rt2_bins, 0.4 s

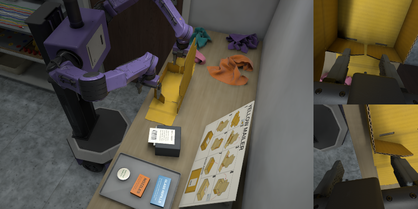R 423 -99 858, 0 0 -100, 99 -13 0, 94. L 549 150 880, 0 0 -100, -99 13 0, 58. Base. Camera 634 -915 1766, -13 63 -76, 98 22 1

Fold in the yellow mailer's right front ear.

0 120 177 128 128 128 128 0 128 128 128 128 128 128 99 128 128 128
